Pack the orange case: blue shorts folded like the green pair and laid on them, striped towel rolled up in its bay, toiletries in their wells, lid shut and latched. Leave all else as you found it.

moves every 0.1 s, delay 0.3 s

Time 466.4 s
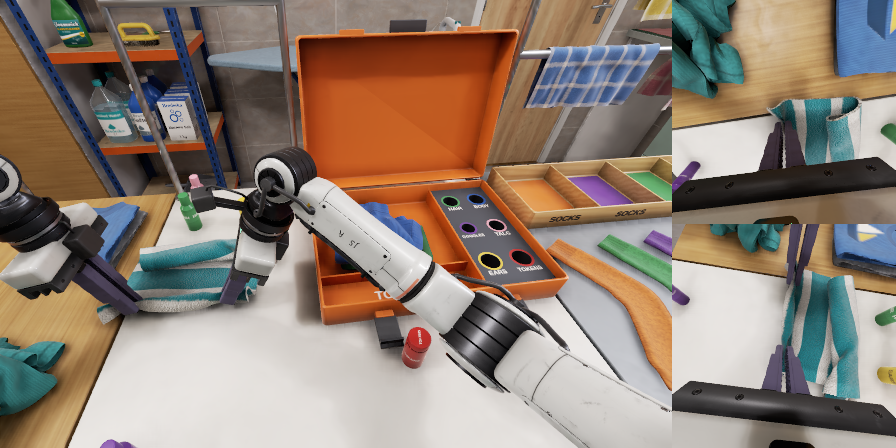C542 R455612328454589495488499599007e544580292 L416612323521598502489500599006e377565253 E495542

R500490506501500500500 L500490505499500500500
R500489507 L500488506
R500487508501500500500 L500488508499500500500e503491510
R499487510502500501500 L500488510e502486511
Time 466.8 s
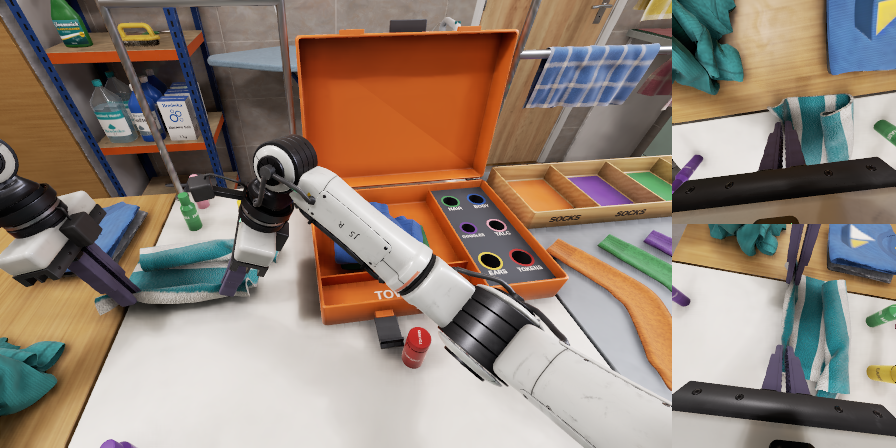C542 R455608329454589496488498599007e543579293 L416609324521598501489502599006e378564256 E495542

R499487512 L500488511e503488511
R499488513501500500500 L499489512499500500500e505490512
R499489514502500500500 L499490514e505486513
R499491515 L499490515
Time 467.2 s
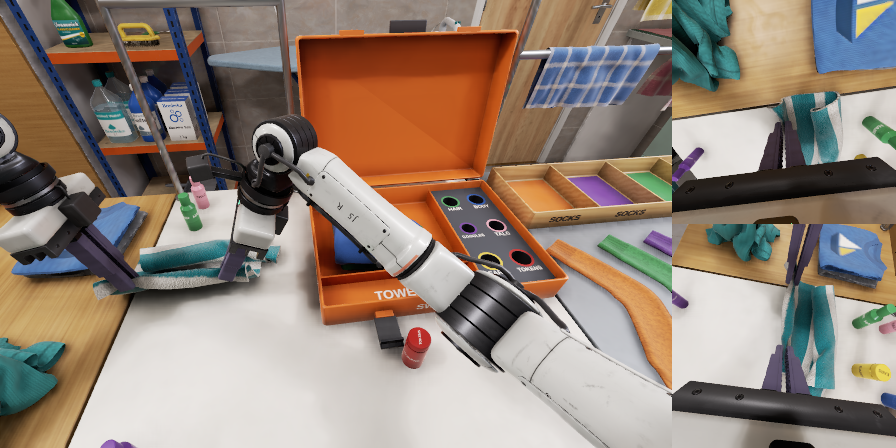C542 R455603333453588498488496599007e542575295 L416604328521598499489503599006e380560260 E495542

R499492517501500500500 L499491517500500500500
R499492518501500500500 L499493518
R499494518502500500500 L499495518499500500500
R499496518 L499496517
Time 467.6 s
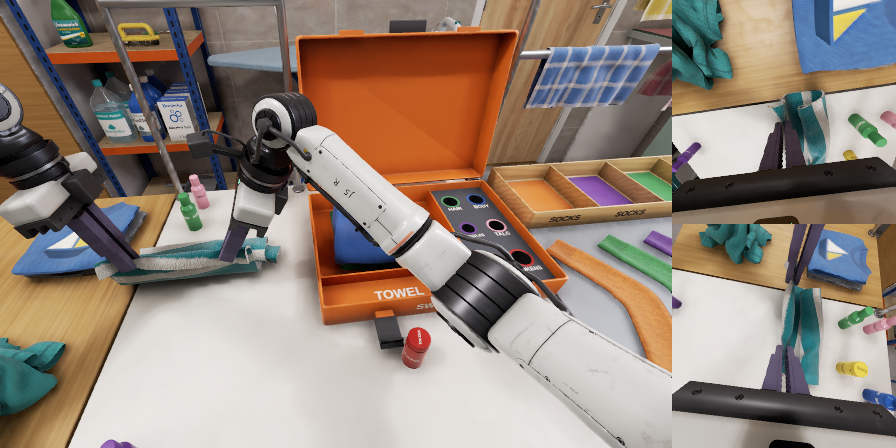C542 R454598340453588500488494599007e540569297 L415598335521598498489504599006e382555266 E495542

R499499518 L499499517
R498501517502500501500 L498502516
R498503516 L498503515500500500500
R499504515502501500500 L499504515499500500500
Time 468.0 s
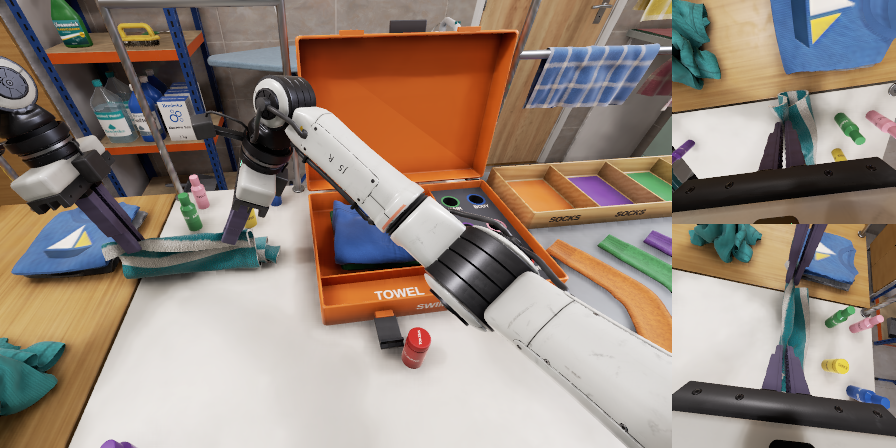C542 R454596348453589501488492599007e537562299 L415596343522598497489506599006e388552273 E495542

R499505513 L500506514
R499506512502500500490 L500506511
R500505510 L499505509500500501500
R500505508 L500505507
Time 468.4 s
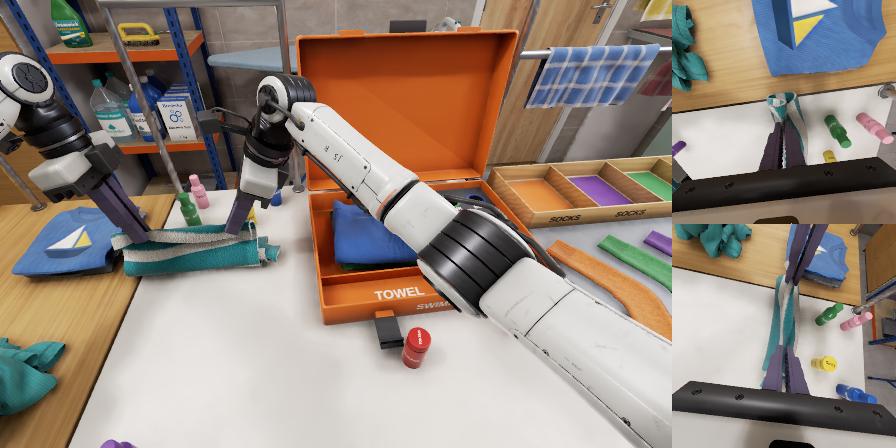C542 R453597355453588503488490599006e535557300 L414598350522597495489507599006e394550279 E495542

R500506507501500500500 L500506507499500500500
R500506507502500500500 L499507506
R500506507 L500507505
R500506505 L500507505
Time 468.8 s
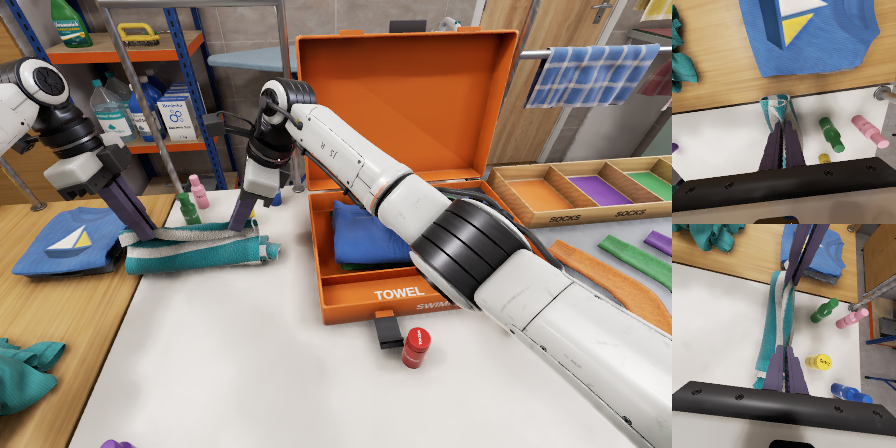C542 R453599359453588504488489599005e532554300 L414600353521598495489507599006e398549283 E495542

R500506503502500500500 L500507504
R500507503 L501506502499500500500
R500505502 L500504501
hold
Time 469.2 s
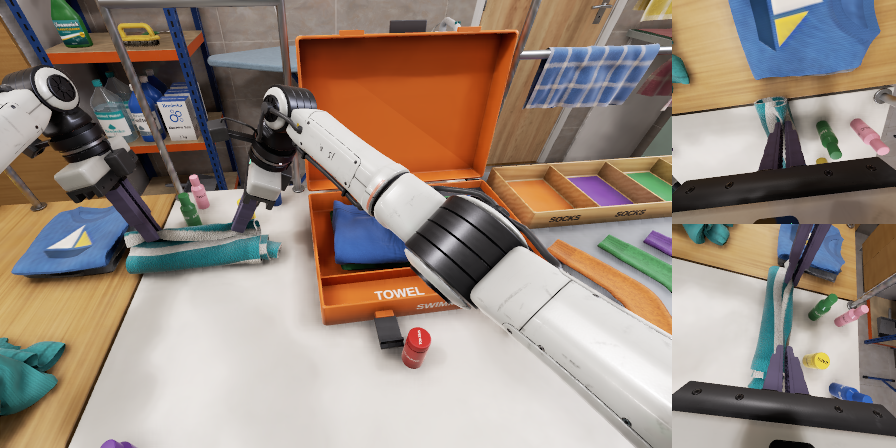C542 R453602362453588506488487598005e531553299 L414604356522597494489508599006e402548285 E495542

hold
hold
hold
R500500501501500500510 L500500501500500500510
R500500503501500501505 L500500502501500500505
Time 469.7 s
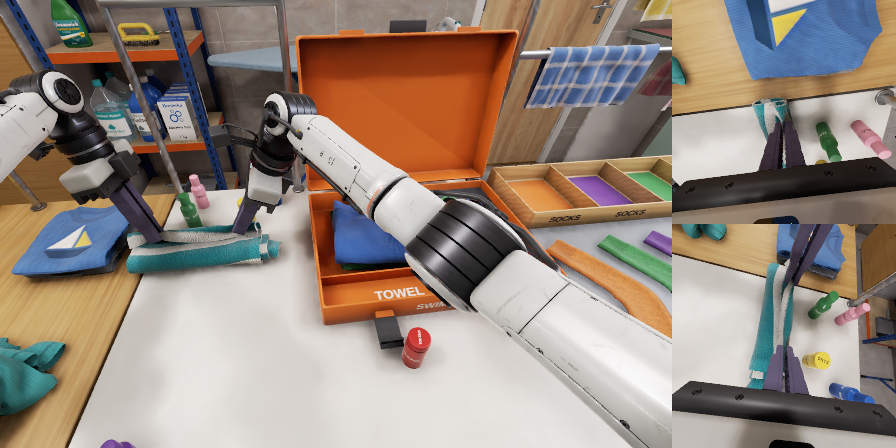C542 R453604362453588507488486598005e531554299 L414605356522597493489509599006e404548286 E495542

R500500504502500501500 L500500503
R499499504502500500510 L500501503501500500507
R499499503502500500500 L500500503
R499499503502500500510 L499500503501500500510
R500500503502500500500 L500499504502500500500
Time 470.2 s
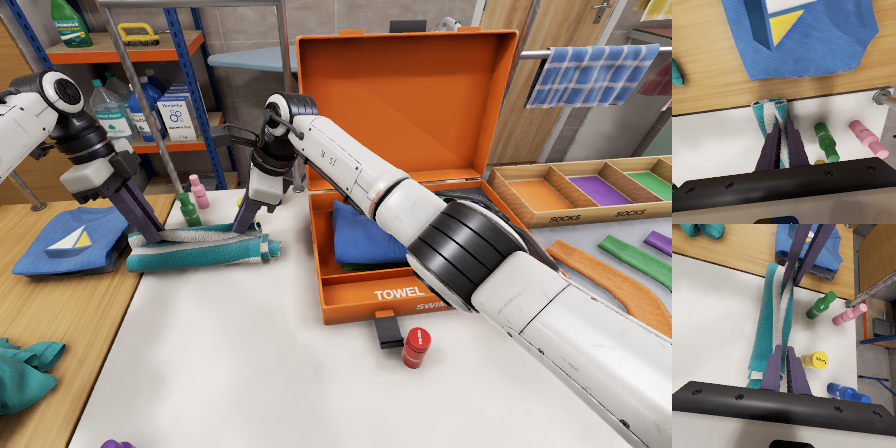C542 R453604363452587508488484598010e531554299 L414605357522597494489508599012e404548286 E495542

R500499503502500500500 L500499504
R500497504503500500500 L499499505503500500500
R500495504504500501500 L500497506505500501500
R500494504504500501500 L499494505505500501500
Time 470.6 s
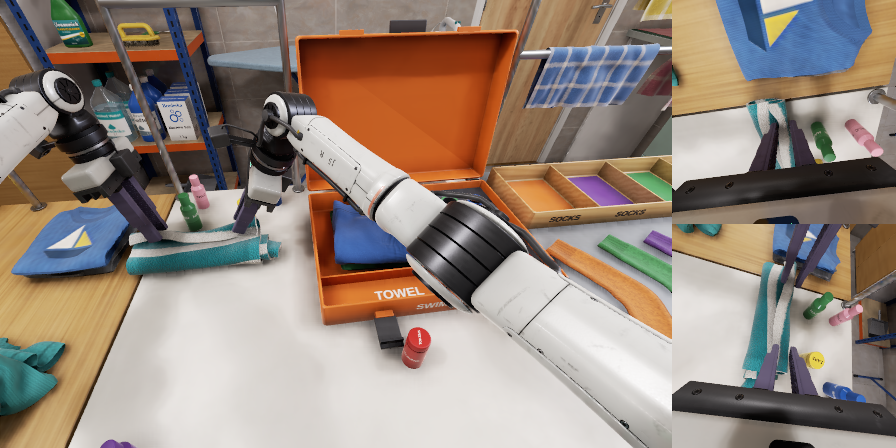C542 R453603365452587511488481598020e531554299 L414605359522598497489506599022e404548287 E495542

R499492504504500501500 L499492505505500500503
R499490504505500500500 L499492505505500500500
R500491503505500500500e503506500 L500492504505500501500
R500491502504500500500 L500491503506499501500
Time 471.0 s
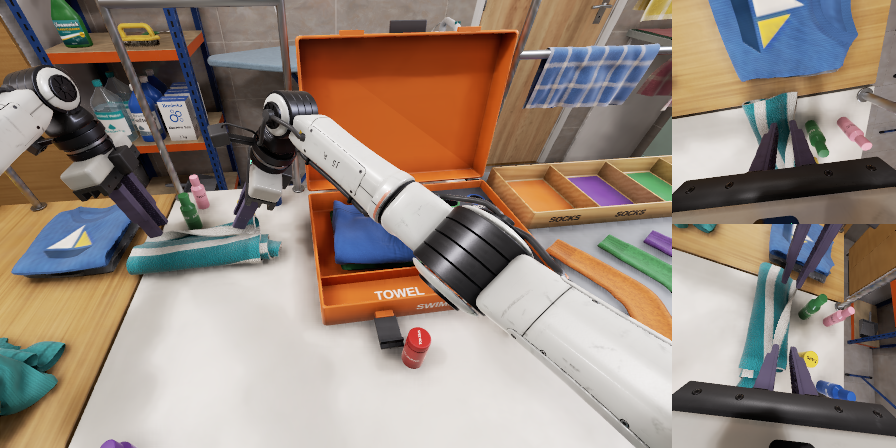C542 R453601367451586516488476596020e533556300 L414603361521598503490499599022e402548285 E495542

R499491501503501500500 L500491502506500500500
R499491501504501500500 L500491501506500500500
R499492500504500500500 L501491502506500500500
R499491501504500500500 L501490502506500501500
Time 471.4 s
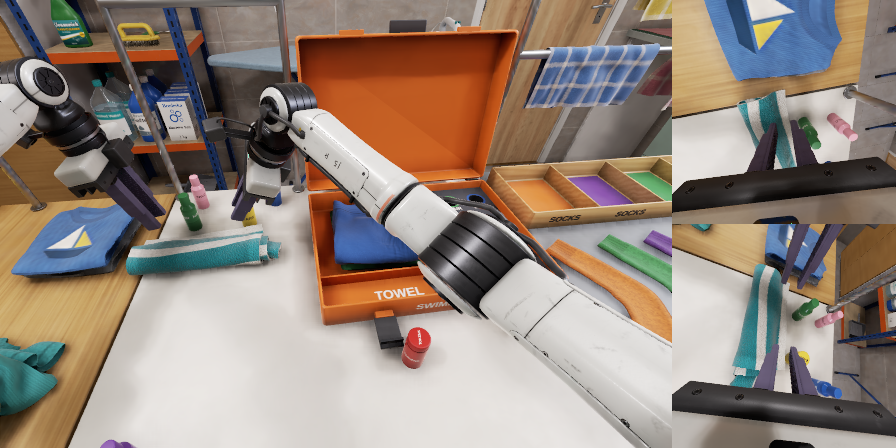C542 R452597368451585521488470595020e535558300 L414600363519598511489491599025e398549282 E495542

R499491501503500500500 L500490501505500501500
R500494500502500500500
R500498500 L500498500
hold
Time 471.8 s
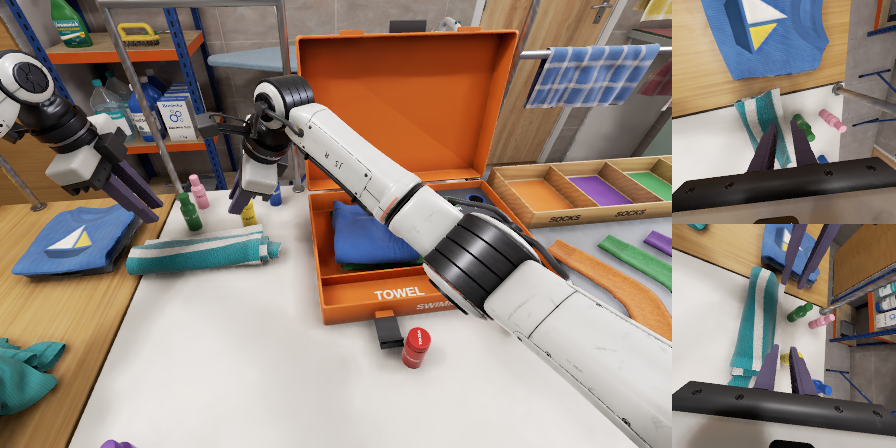C542 R452593368452583527489464592020e537559300 L414595363518596521489481598025e393551278 E495542

hold
hold
hold
R500501494497500500510 L502502495499500500511
R500502489495500500520 L504503489499500500523
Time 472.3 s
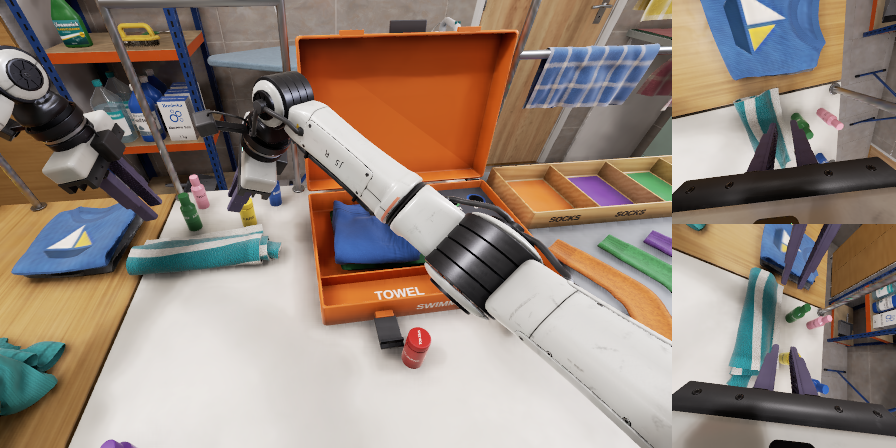C542 R452592368452583528489462592020e537559300 L414594363518596522489480597025e392551278 E495542

R500503487495500500500 L504504488498500499500e492501492
R500504488495500500530 L503504489497500499535e495500495
R500505490494499500500 L503504490
R499505491494499500512 L504506490498500500516
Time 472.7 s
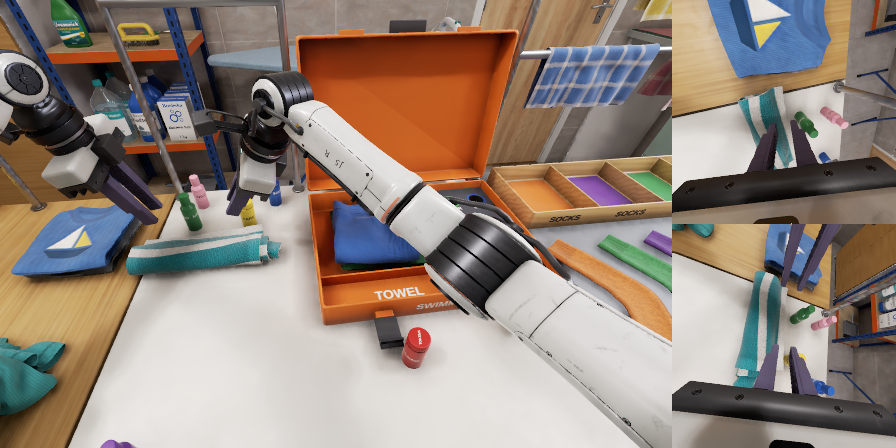C542 R452592365452584524489467594021e537559300 L415594360518596521489481598025e391552276 E495542

R500506491495500500500 L504507491497500500500
R500507492495500500512 L504507492496500499509
R500509493494500499500 L504508492496500499500
R500510493493500499512 L503509493497500500508
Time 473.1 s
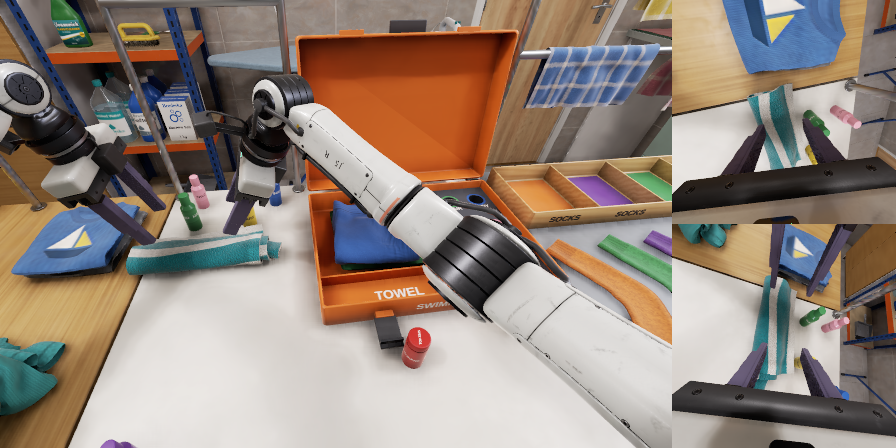C542 R452595360451586517488475596062e537559300 L417597356519597517489484598069e389553274 E495542

R500511495494500499500 L503510494497500500500
R500511496495500499500 L503510496497500499500
R499511498496500500500 L502510498
R499511499 L501511499
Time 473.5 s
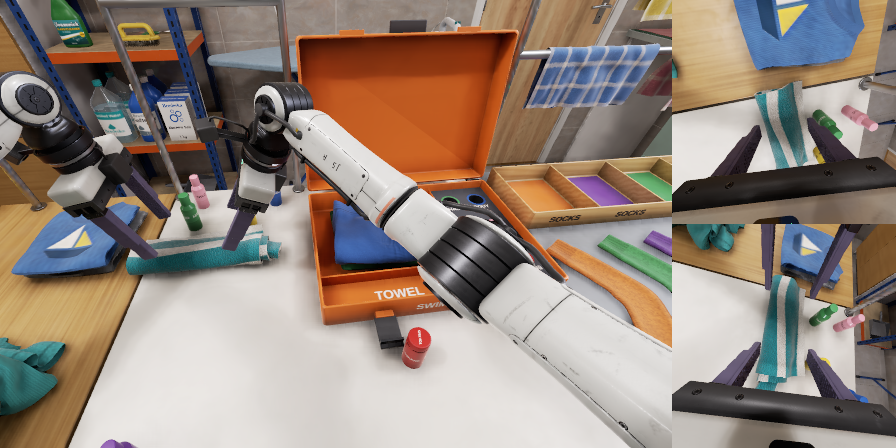C542 R452599357452587508488484598086e535559299 L418601353519597512489490599086e389554274 E495542

R498512500 L500512500
R498514500499500499500 L500513500499500500500
R497515499 L501513500
R497513500 L501512500
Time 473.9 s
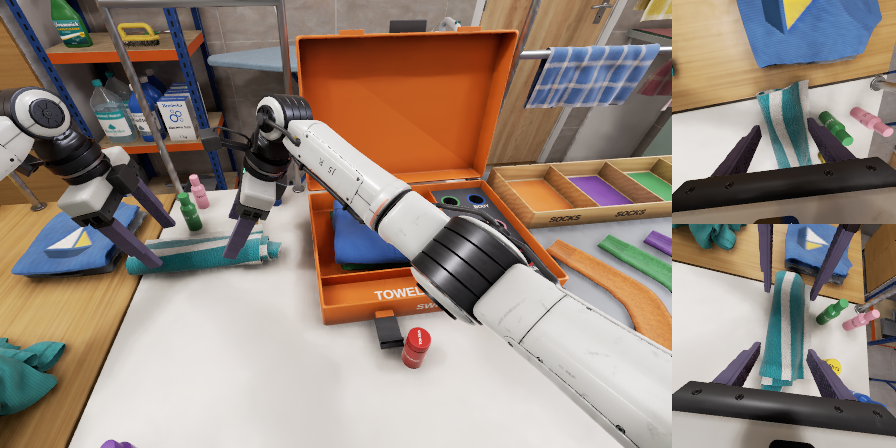C542 R451604356452588504488489599086e533558299 L419605352520597510489492599086e389556274 E495542

R499508500 L500507500
Re505496504
Re508491507
Re507491506
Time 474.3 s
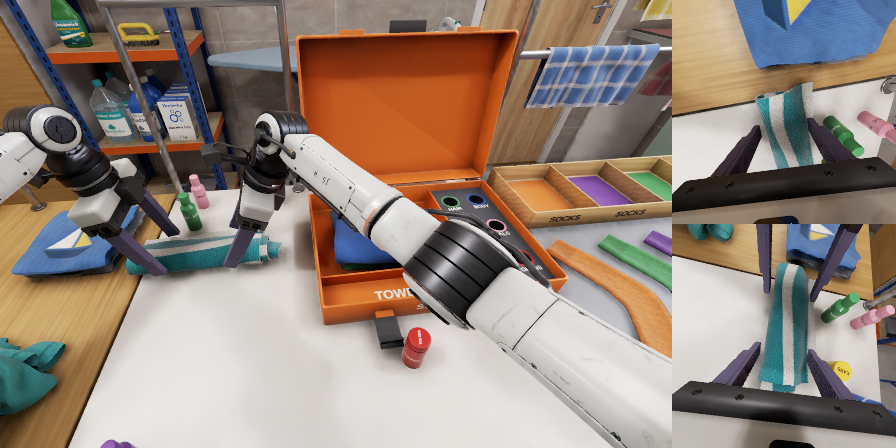C542 R450609356453588503488490599086e531559298 L419610352520598509489493599086e390558273 E495542

Re506491505
Re505490505
R500500500499500501503e504491504 L500500500500500500503
R499503500e502494502 L501503500
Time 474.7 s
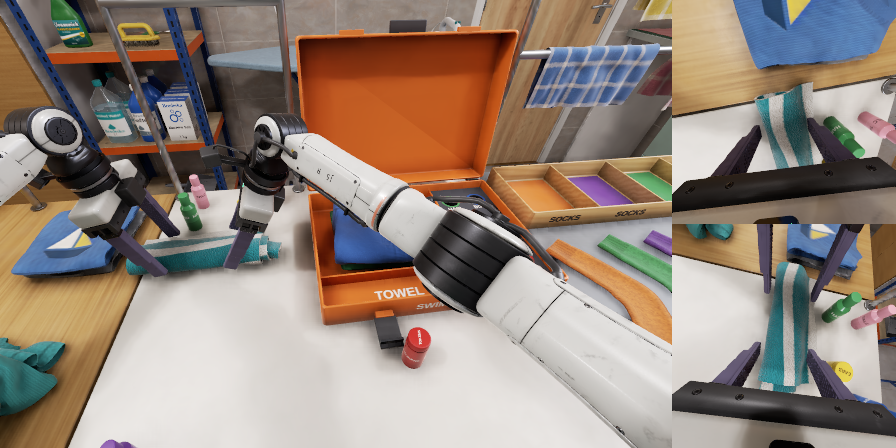C542 R450610356453588504488490599086e533556300 L419611352520597509489493599086e390558273 E495542

R499507500 L501507500
R499507500499500500500 L500508500
R499506500499500500493 L500506500499500500493
R499504500
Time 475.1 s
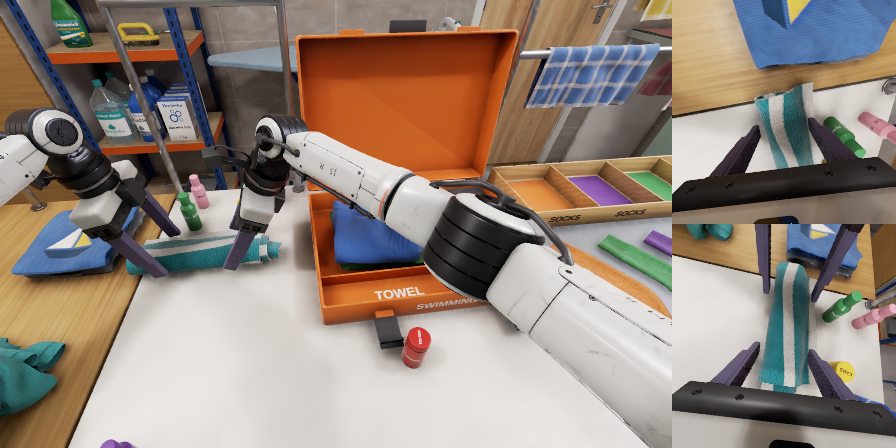C542 R450611356453588503488490599089e535552301 L419612352520597509489493599089e390559273 E495542

R499502500500500500486 L500501500500500500486
L500500500501500500500
R500499501501500500493 L500500500501500500493
L500500501
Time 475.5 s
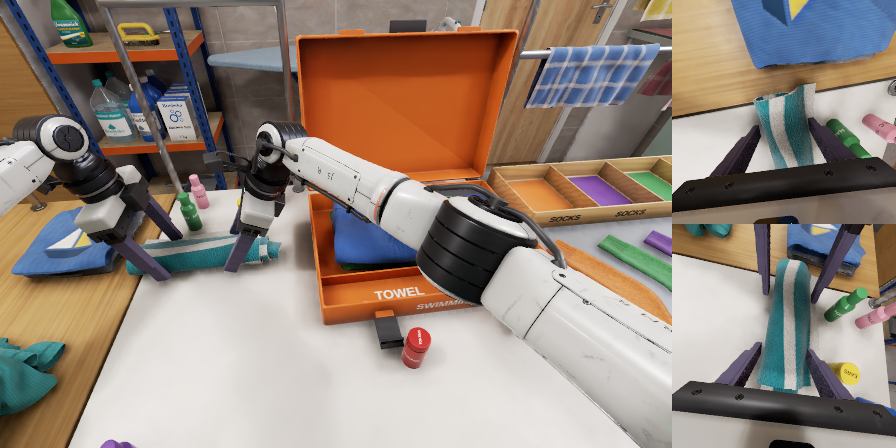C542 R450613356453588502488491599075e533553300 L419614352520598509489494599080e391560274 E495542

R501500501501500500494 L500500501501500500494
R500500501 L500499501
R500500501501500500490 L499500501501500501490
R499500501501500500490 L500500502501500501490
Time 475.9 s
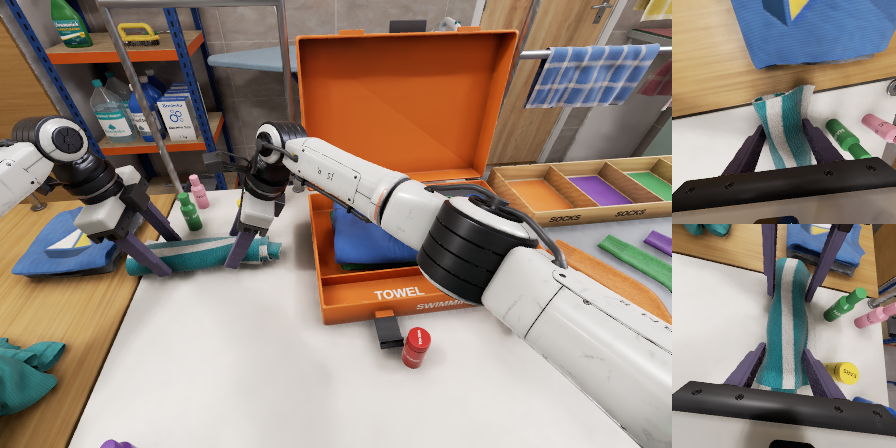C542 R450613357453588503488490599062e534553300 L419614352520597510489492599062e390560273 E495542

R500500501501500500496 L500500502501500500496
R500500501
R500500502501500500493 L499500501500500500493
L499500502501500500500
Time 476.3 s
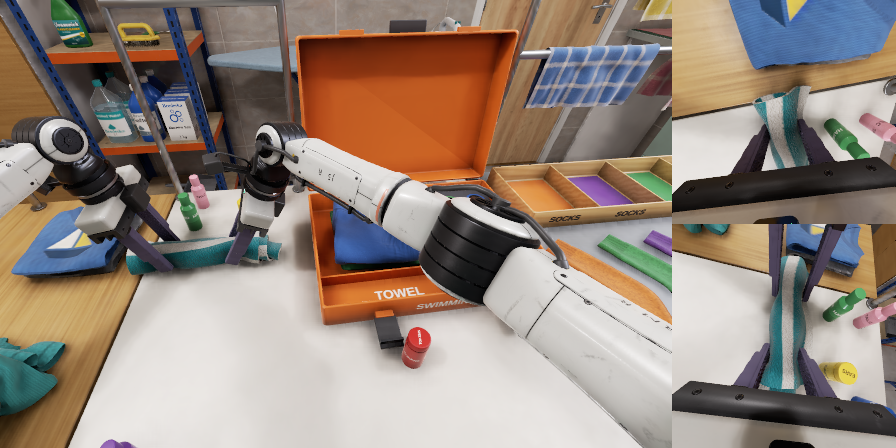C542 R450613357453588504488489599052e534553301 L419614353519597511489491599052e390560273 E495542

R500499501501500500493 L500500502501500500493
R500499502 L500500502
R500500502500500500493 L500499502501500500490
L499499502501500500490
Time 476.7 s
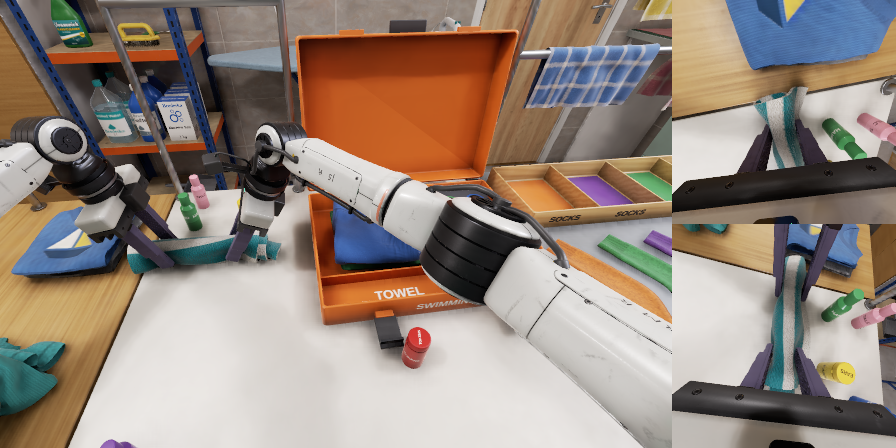C542 R449613358453588505488488599035e535553301 L419614353520597512489490599035e390560273 E495542

R500500501501500500500 L499500502
R500500502 L499500502
L499500501501500501500
hold
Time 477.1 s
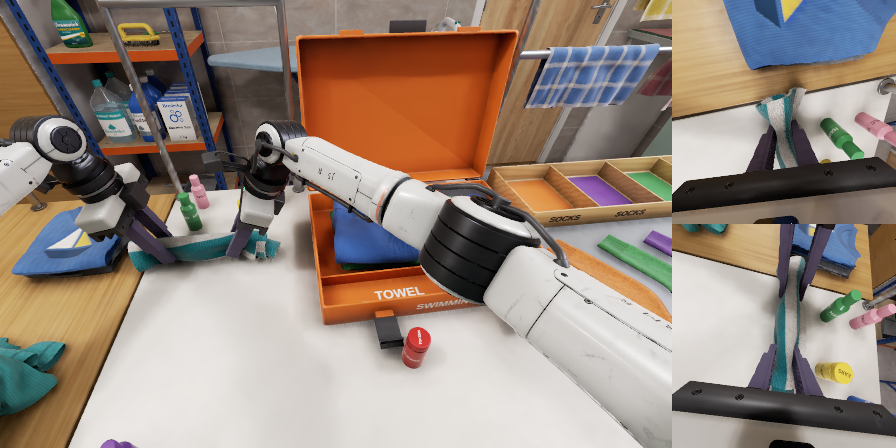C542 R449612358452588506488487598029e534553301 L419613354520597513489489599027e390560273 E495542

hold
R501500500500500500496 L500500500
R501499500 L500499500
R500498499500500499493 L500497500500500500497
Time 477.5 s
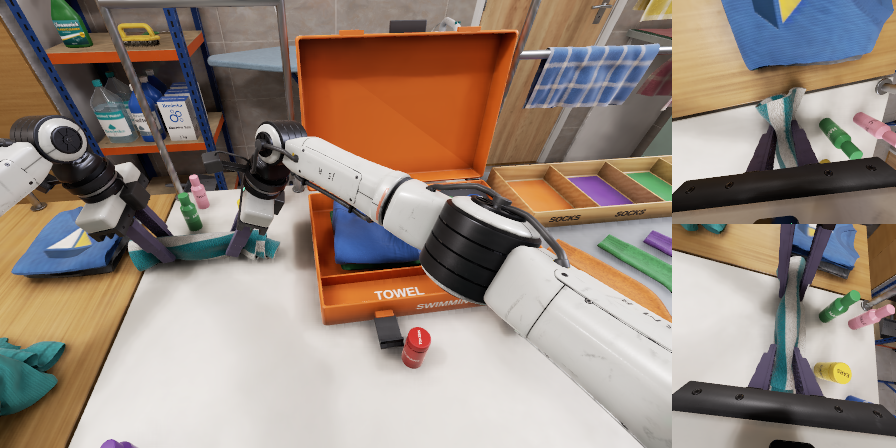C542 R449612358452588507488486598029e534553301 L419613355519597514489488599027e390560273 E495542

R500496499 L500495499500500500497
R501495498500500500500 L500494498
R502492497 L500492498
R502490496 L501490497
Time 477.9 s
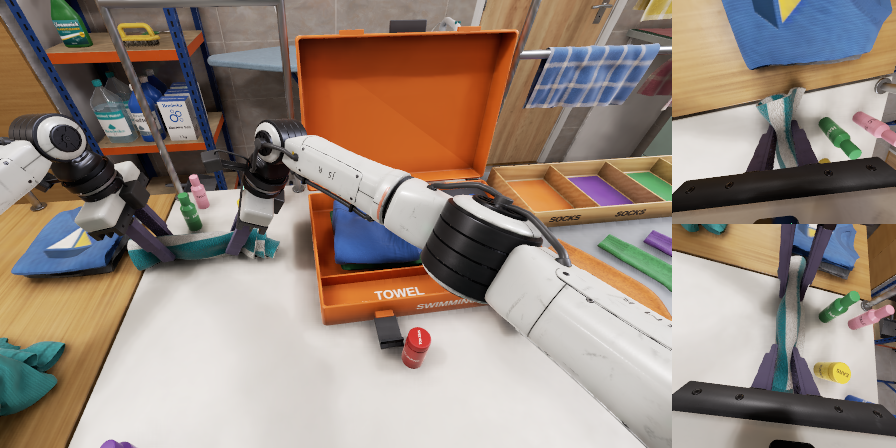C542 R449612358452588506488486598024e535553301 L419613354519597514489488599026e390560273 E495542

R502487495 L501487495
R504485495 L502485494
R505483494 L504483493
R506483493 L505483492
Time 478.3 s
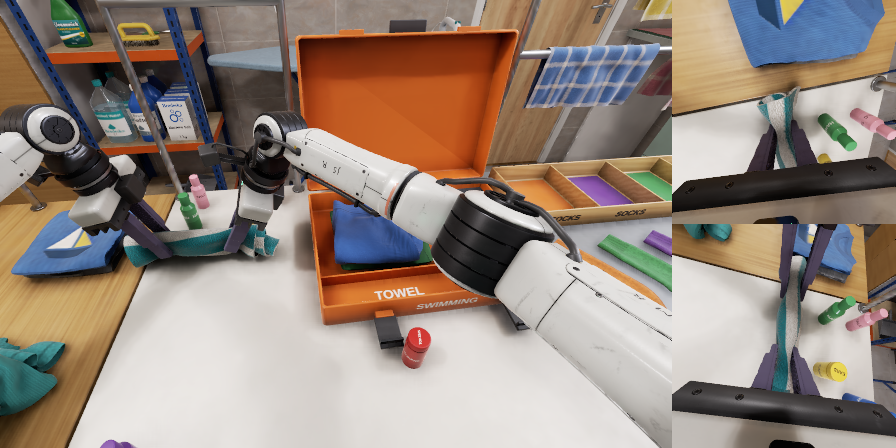C542 R450608357452588507488486598023e538552302 L420608353519597514489488599025e389559272 E495542

R506483491 L505483492
R507485491 L506485491499500500500
R510486489499500500500 L509486488498500500500
R514487486498500499500 L513487486498500500500e497494499
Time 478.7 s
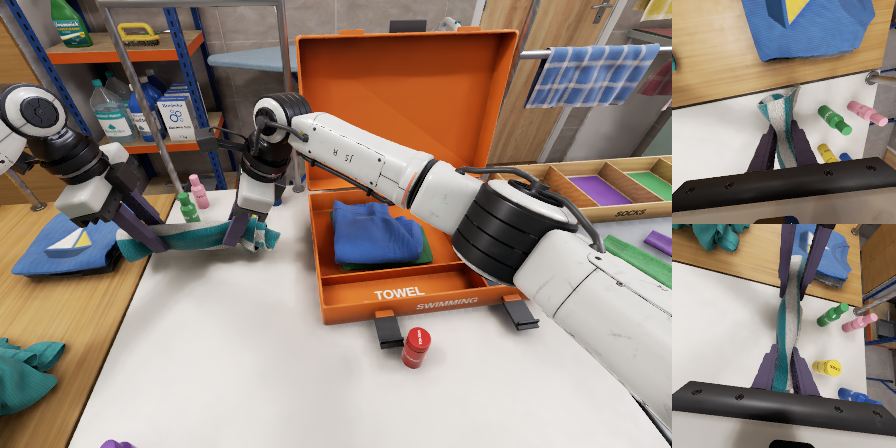C542 R452600354452588507488486598023e543551304 L422601350519597514489488599025e388557272 E495542

R519487484497500499500 L518487484498500500500
R523487482 L522487482497500500500
R527487480497500500500 L527488480
R531488479 L530489479497500500500
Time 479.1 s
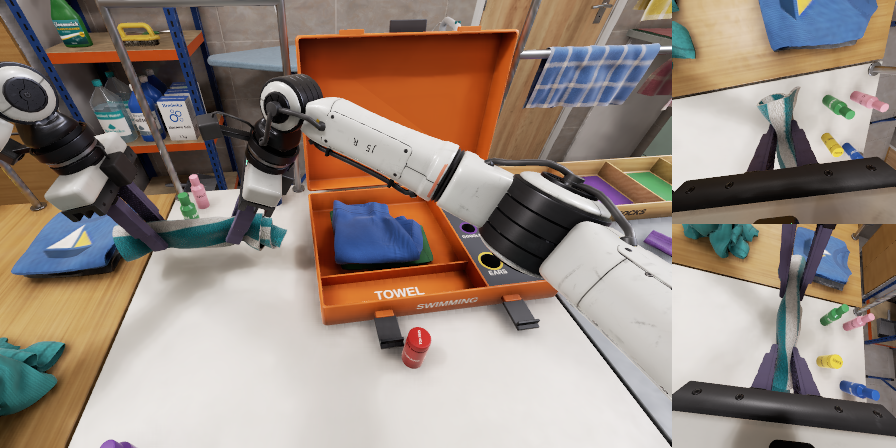C542 R457594348453588506488487599023e550550305 L427595345520597512489490599025e386554271 E495542

R533490479497499499500 L532490478e503493505
R534492480496499499500 L533491479497501499500e503489506
R533494481 L533493480497500499500e506492508
R533497483497500499500 L533495483497500500500e509494510
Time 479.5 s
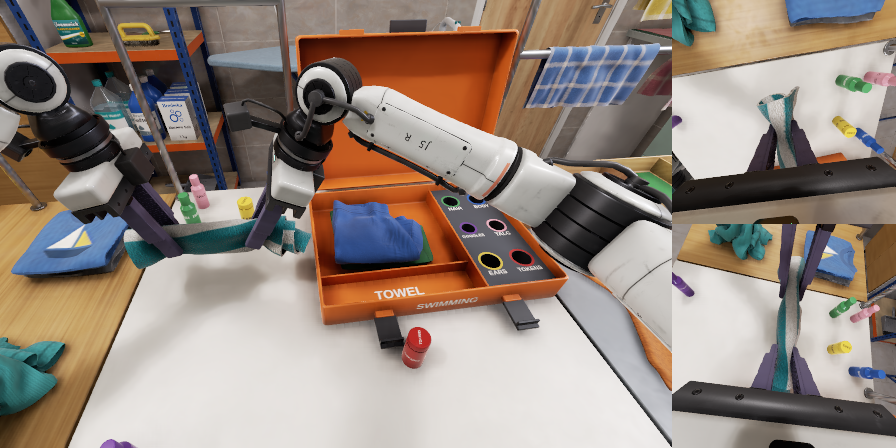C542 R467589340452588504489490599023e565550306 L437590337520598510489493599025e387554272 E495542

R534498485496500500500 L533497485497500500500e511490512
R534500486 L534498486497500501500e514491514
R536501487497499501500 L536498486497500502500e519493517
R538501488496499501500 L538499487497501501500e520489517
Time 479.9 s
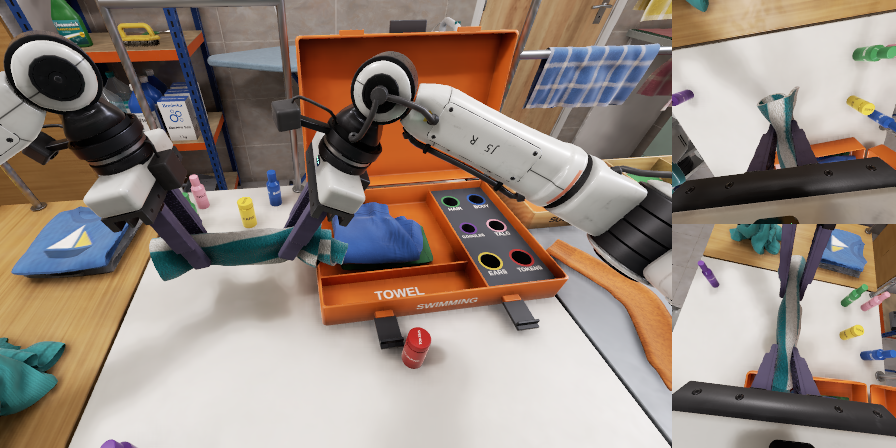C542 R484586331453588500489494599023e579551304 L453587328520598506489496599025e390550275 E495542

R539501489496500501500 L539499488497501501500e524489518
R539501490497500501500 L539499488497500501500e527493518
R538501491497499501500 L538499490497500502500
R536502492497499501500 L536499492497500502500
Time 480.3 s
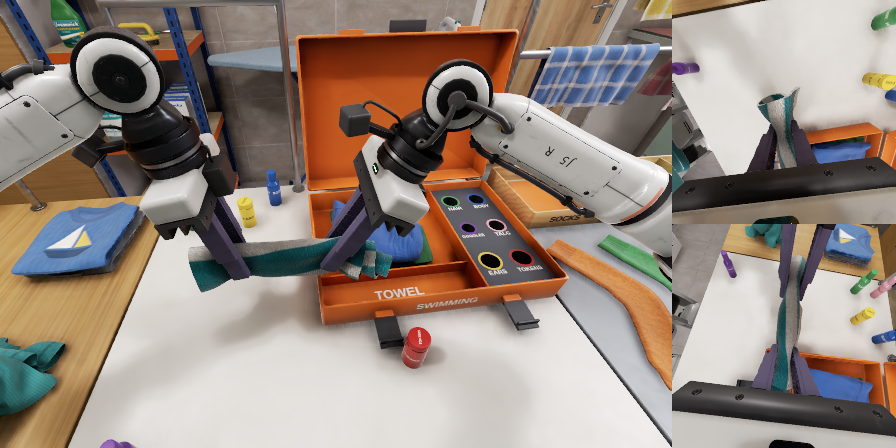C542 R500586325451587496488498599023e594554298 L470586322518598502489500599025e397546282 E495542

R533502494497500501500 L533500493497500501500
R530502495497500501500 L529500495497500501500
R526502497 L526501497498500502500
R524503498498499501500 L524501497498500502500e521490507
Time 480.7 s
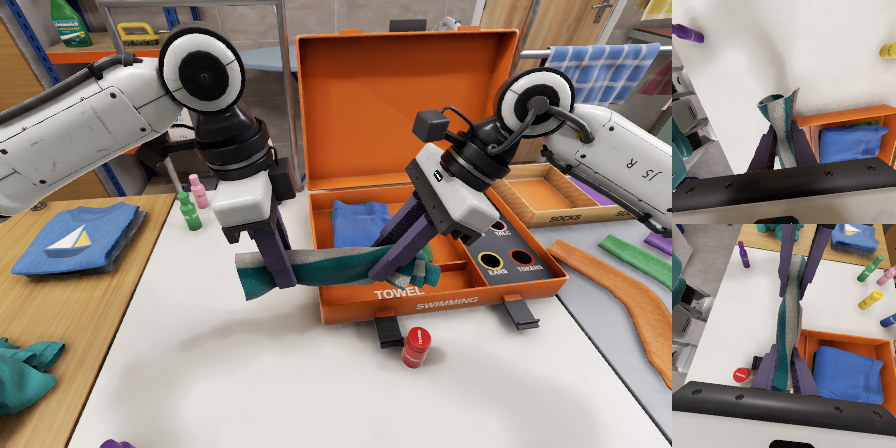C542 R516587322448585493488501599023e608555289 L486585318515599498489504599025e409543290 E495542

R522504499498500502500 L521502498499500502500e519485506
R520505499498500501500 L520503499499500502500e519490505
R518506499498500501500 L518504499498500502500e521495505
R517506500498500502500 L517503499498500502500
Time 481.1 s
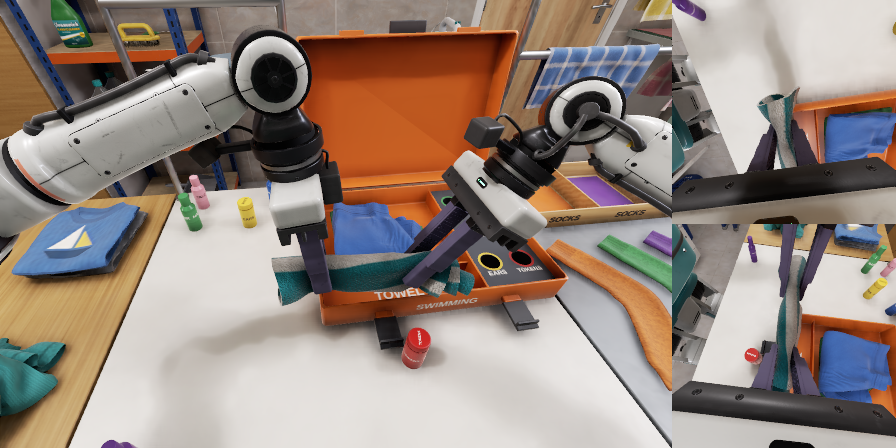C542 R528588320446584490488504599023e617555281 L497586317513599495489507599025e420542294 E495542

R516507501 L516504499499500502500
R513507501499500501500 L513504500499500502500
R507504500499500501500 L507503500
L502501500
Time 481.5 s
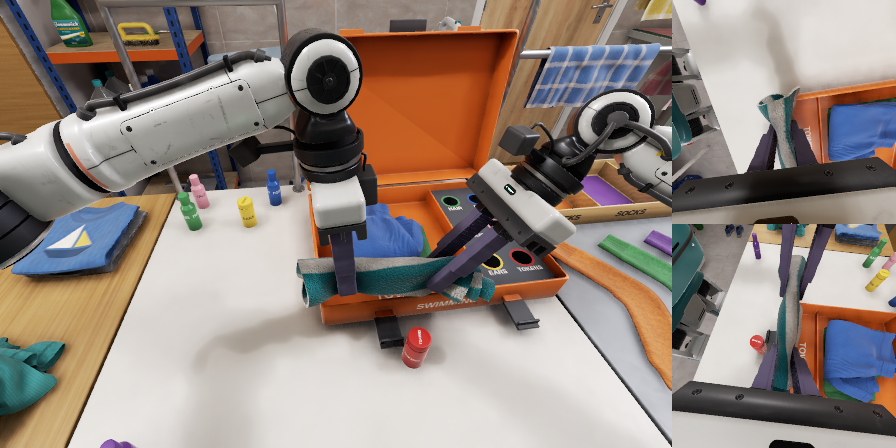C542 R535590320444582488488506599023e622555275 L505587316510599493488508599025e429538296 E495542

hold
hold
hold
hold
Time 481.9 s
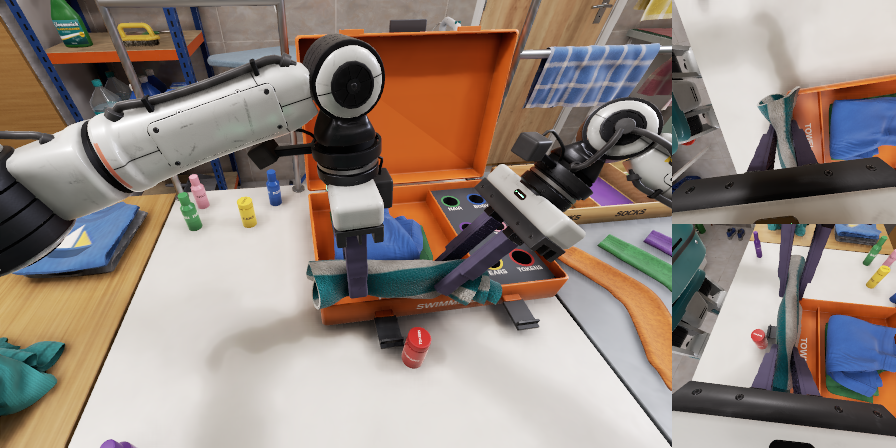C542 R538592320442581487487507599023e624555273 L508588316509599492488509599025e434538296 E495542

hold
R500496504497499499500 L499497504497499500500
R500493508494499498500 L499495507493499498500
R500494509492499497500 L499495509492499498500
R500495509492499497500 L500497509493499498500
R501497508493499497500 L500498508493500498500
